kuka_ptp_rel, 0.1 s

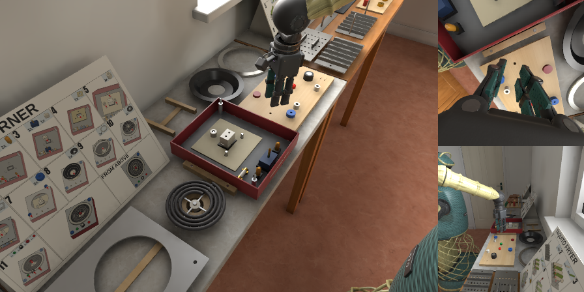R joints 150 46 27 121 -61 -64 -3, 615 -294 88, 0 0 -100, 76 -65 0, 29. Torso joints 464. Camera 355 396 664, 37 -57 -74, -83 -56 1

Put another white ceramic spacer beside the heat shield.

PTP_REL {A1 1.85, A2 2.33, A3 -1.71, A4 1.06, A5 -1.43, A6 -0.94, A7 -3.41}
